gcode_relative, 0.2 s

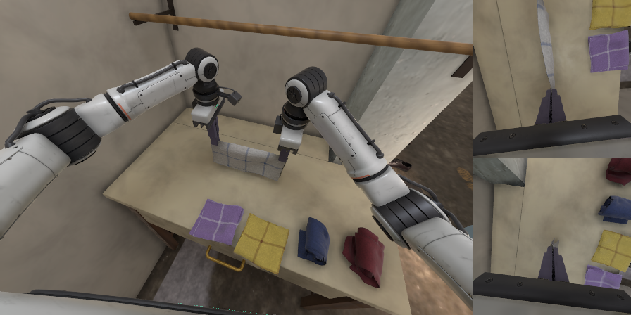R 538 -103 931, 17 -4 -98, -96 21 -18, 2. L 592 127 931, 8 -1 -100, -98 20 -8, 2. Base. Head 6 49. Camera 148 7 1357, 66 7 -75, 10 -100 0

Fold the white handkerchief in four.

T1 G91 G1 X0.4 Y3.7 Z9.7 A-0.2 B-1.8 C3.4 S0.0
T2 G91 G1 X-15.1 Y6.7 Z10.0 A0.1 B0.3 C3.5 S4.6
